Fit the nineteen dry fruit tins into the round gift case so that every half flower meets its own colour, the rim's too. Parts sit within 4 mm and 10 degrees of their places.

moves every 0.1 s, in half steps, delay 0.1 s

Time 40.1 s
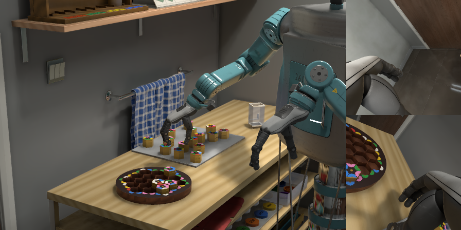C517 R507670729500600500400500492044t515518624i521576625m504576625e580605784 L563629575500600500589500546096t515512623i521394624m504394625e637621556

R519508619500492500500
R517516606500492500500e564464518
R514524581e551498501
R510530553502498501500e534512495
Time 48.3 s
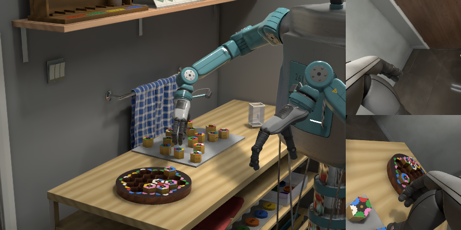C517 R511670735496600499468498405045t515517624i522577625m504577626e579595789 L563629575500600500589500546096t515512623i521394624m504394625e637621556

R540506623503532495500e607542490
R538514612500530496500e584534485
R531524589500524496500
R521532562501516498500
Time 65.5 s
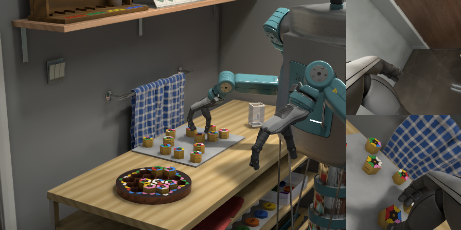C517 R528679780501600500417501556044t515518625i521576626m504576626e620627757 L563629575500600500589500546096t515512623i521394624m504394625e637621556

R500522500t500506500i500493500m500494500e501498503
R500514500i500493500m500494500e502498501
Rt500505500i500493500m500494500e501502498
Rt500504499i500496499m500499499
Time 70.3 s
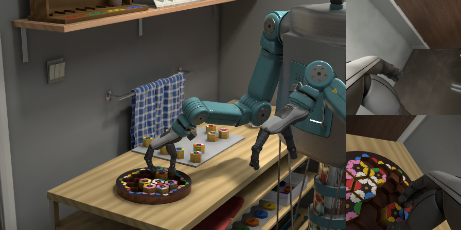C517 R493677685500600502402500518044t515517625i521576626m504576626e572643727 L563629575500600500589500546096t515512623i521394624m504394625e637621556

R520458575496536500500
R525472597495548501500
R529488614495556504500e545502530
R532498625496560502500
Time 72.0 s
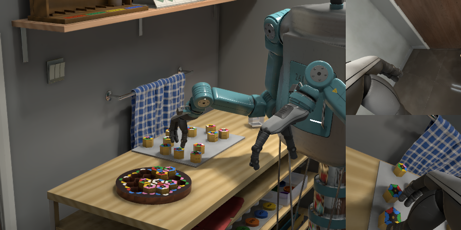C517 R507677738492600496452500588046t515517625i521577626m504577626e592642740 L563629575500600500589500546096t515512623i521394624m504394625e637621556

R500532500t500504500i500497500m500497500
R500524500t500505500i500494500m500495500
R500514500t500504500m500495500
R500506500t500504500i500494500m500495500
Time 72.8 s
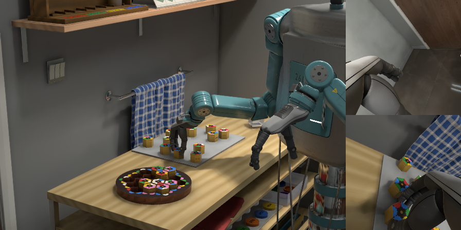C517 R507684738492600496452500588034t515522625i521570625m504571625e593642739 L563629575500600500589500546096t515512623i521394624m504394625e637621556

R500478500i499487497m500494498
R500456500m500493498
R499440497i500486497e481498507
R493436484500502500500e469500500
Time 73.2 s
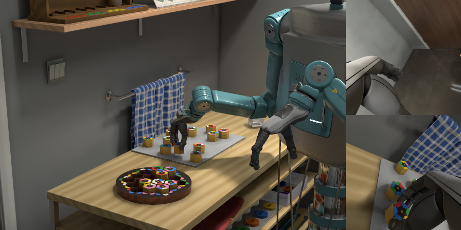C517 R507675738492600496452500588032t515524624i521570625m504571625e592642740 L563629575500600500589500546096t515512623i521394624m504394625e637621556

R485442467
R473460440500502500500
R465478416501504498500
R455492396501504498500
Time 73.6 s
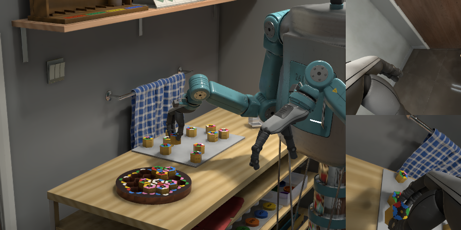C517 R502667726492600496454500589032t515523624i522570626m504570625e581643732 L563629575500600500589500546096t515512623i521394624m504394625e637621556

R451498384500504500500
R450500378499504502500
R450498378497506501500e434482411
R450498378498506499500e436472412
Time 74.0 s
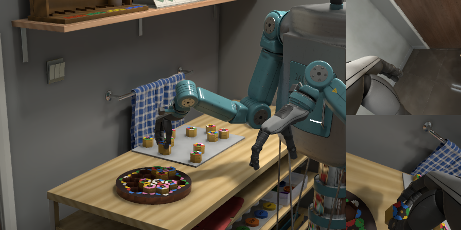C517 R491666701492600496457500590032t515523624i522570626m504570625e567641714 L563629575500600500589500546096t515512623i521394624m504394625e637621556

R450500378500504500500
R451500377499504502500e441454413
R451500379499504502500e430442430
R454508390500504500500e426434444
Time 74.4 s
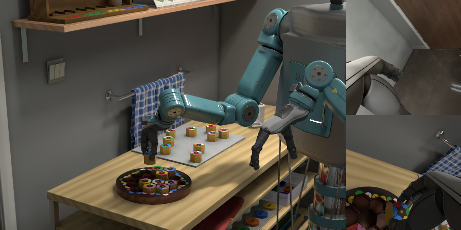C517 R480666675492600497461500592032t515523624i522570626m504570625e553631696 L563629575500600500589500546096t515512623i521394624m504394625e637621556

R459520405e433428448
R471534431498502499500e452438455
R482538456497502501500e470452465
R494528480e485474482
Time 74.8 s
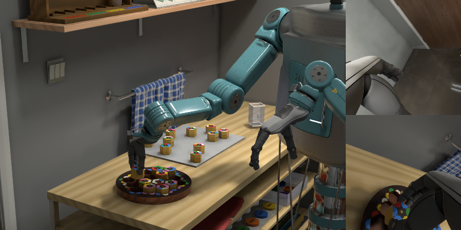C517 R474671660492600498462499593032t515523624i522570626m504570625e543620687 L563629575500600500589500546096t515512623i521394624m504394625e637621556

R497510493e496492495
hold
hold
hold
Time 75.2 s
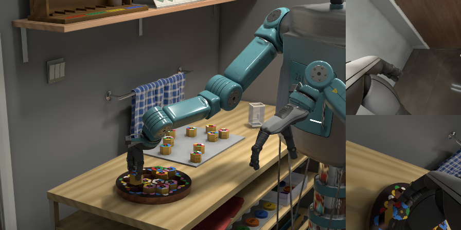C517 R473673658492600497462500593032t515523624i522570626m504570625e541617685 L563629575500600500589500546096t515512623i521394624m504394625e637621556

R502510501
R502522501502502501500
R500530500e492488493
R498532499e488484493
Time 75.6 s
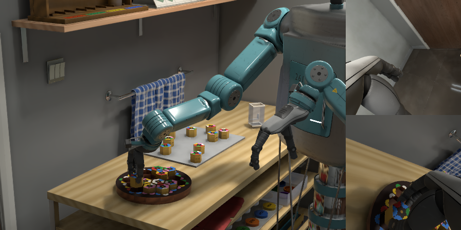C517 R474677658491600498463499593032t515523624i522570626m504570625e541616684 L563629575500600500589500546096t515512623i521394624m504394625e637621556

R499532502e492484490
R500528500500500500500t501515497i499490497m500495499e495482485
R503520499t500505499i500496499m500498499e496486488
R500512500t500499500i500501500m500501500e497490493
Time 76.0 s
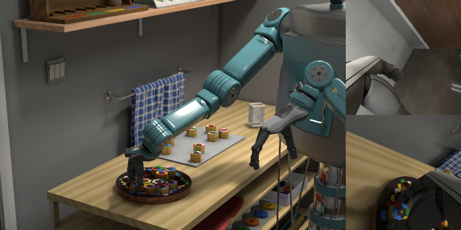C517 R474683658491600498463499593033t515523624i521570625m504571625e539612681 L563629575500600500589500546096t515512623i521394624m504394625e637621556

Rt500499500i500501500e498496496
R500500500t500499500i500502500m500502500
R500488500t500498500i500503500m500503500
R501472503t500496500i500506500m500505500
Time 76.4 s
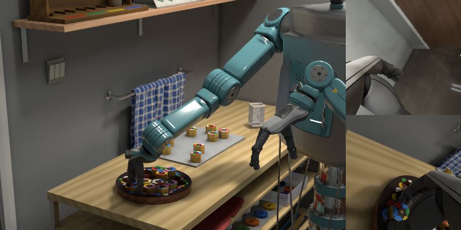C517 R473683658491600498463499593037t515521624i521573625m504573625e539612682 L563629575500600500589500546096t515512623i521394624m504394625e637621556

R504456516500502500500t500496500i500505500m500504500e496534549
R512448535i500503500e496542568
R522454565501504498500t500499500
R531464591501506498500i500499500
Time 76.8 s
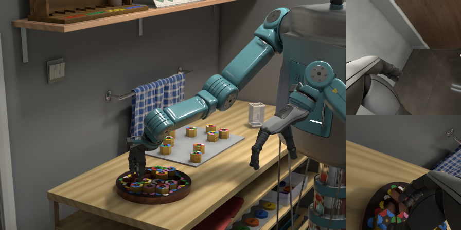C517 R476673666491600498465499594045t515517624i521577626m504577625e539621696 L563629575500600500589500546096t515512623i521394624m504394625e637621556

R537480613500508496500
R540494623500508496500e552560588
R542500628502508497500e581566559
R543502634502510497500e587556550
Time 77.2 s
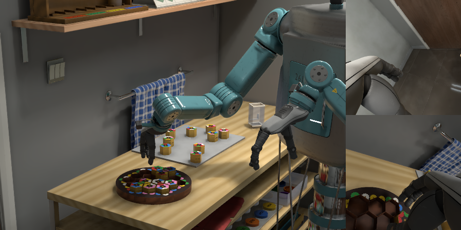C517 R484670690493600498470500595045t515517624i521576626m504577625e550634714 L563629576500600500589500546096t515512623i521394624m504394625e637621556

R543502634502510497500e577540554
R543502634502510497500e574532547
R544502632504510498500e570524547
R543502629504510498500e566518542
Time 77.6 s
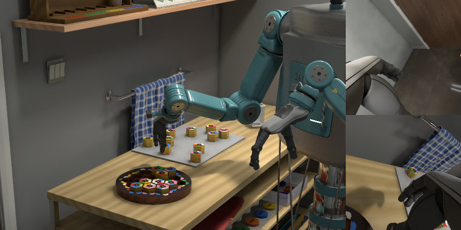C517 R492670715495600498475500597045t515517624i521576626m504577625e562640722 L563629576500600500589500546096t515512623i521394624m504394625e637621556

R542500631501510498500e560510548
R542500631501510498500
R542500628502508497500
R542502628502508497500
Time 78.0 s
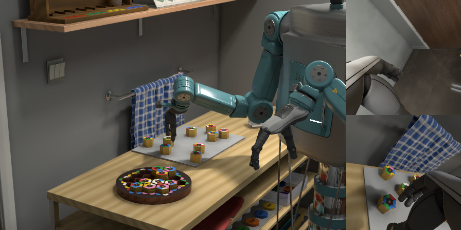C517 R503670746497600500483500599045t515517624i521576626m504577625e578642737 L563629575500600500589500546096t515512623i521394624m504394625e637621556

R542500628501510498500
R542500628501510498500
R542500628501508498500e540480557
R543502626500508496500
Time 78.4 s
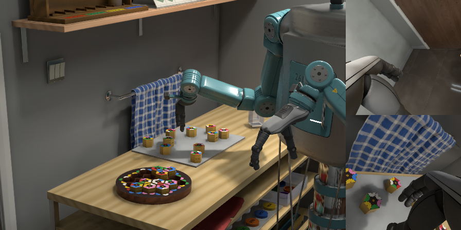C517 R511670770498600500488500599045t515517624i521576626m504577625e585640745 L563629575500600500589500546096t515512623i521394624m504394625e637621556

R539506617501508498500
R534516602501508498500
R524524576
R517528550501504498500
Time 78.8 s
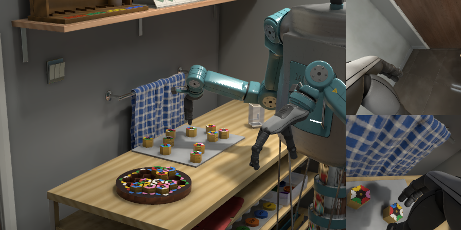C517 R519673795500600499494501600045t515517624i521576626m504577625e592635755 L563629575500600500589500546096t515512623i521394624m504394625e637621556

R509520524
hold
hold
hold
hold
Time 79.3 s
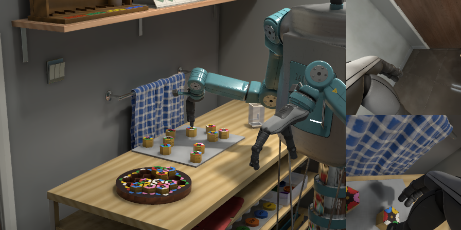C517 R520676798500600500495500600045t515517624i521576626m504577625e593635756 L563629575500600500589500546096t515512623i521394624m504394625e637621556

R500514500
R500526500t500502500i500498500m500498500
R500532500t500504500i500497500m500499500
R500532500t500502500m500498500
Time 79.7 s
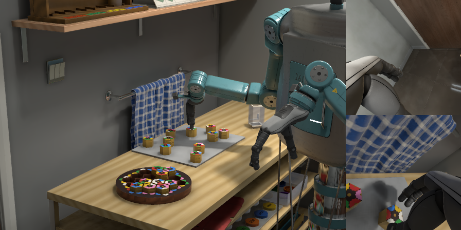C517 R520680798501600500495500600042t515519624i521575626m504576625e593636754 L563629575500600500589500546096t515512623i521394624m504394625e637621556

R500524500t500504500i500495500m500496500
R501514498t500504500i500495500
Ri500494500m500496500
R500502500t500499500i500499500m500496500
